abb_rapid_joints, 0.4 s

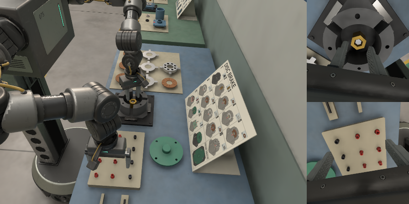R joints 113 60 -128 113 -69 4 47, 446 -435 115, 0 0 -100, -100 -5 0, 110. L joints 98 -11 -113 86 -66 10 131, 464 -62 83, 0 0 -100, -84 -54 0, 41. Torso joints 785. Base. Camera 583 -790 769, -2 72 -70, 99 9 6
T_ROB_R: MoveAbsJ [113.2,59.6,-128.0,112.7,-69.2,3.7,47.2], vmax, fine, tool0;
T_ROB_R: g_MoveTo 110.0;
T_ROB_L: MoveAbsJ [98.2,-11.5,-112.8,85.9,-66.1,9.7,130.5], vmax, fine, tool0;
T_ROB_L: g_MoveTo 40.5;
Set_torso [785.4];
Set_base [0.0,0.0,0.0];

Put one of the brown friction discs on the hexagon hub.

T_ROB_L: MoveAbsJ [102.1,-0.4,-110.9,105.8,-66.7,5.9,136.8], vmax, fine, tool0;
T_ROB_L: g_MoveTo 8.5;
